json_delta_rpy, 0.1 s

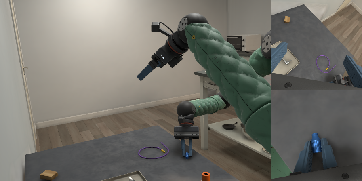R 548 -160 16, 17 60 -79, 96 -27 0, 18. L 713 28 438, 54 -60 -59, -62 -76 21, 110. Base. Camera 830 899 572, -7 -97 -23, -99 9 -8

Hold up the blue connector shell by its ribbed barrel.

{"right": {"grip": 0.00}}
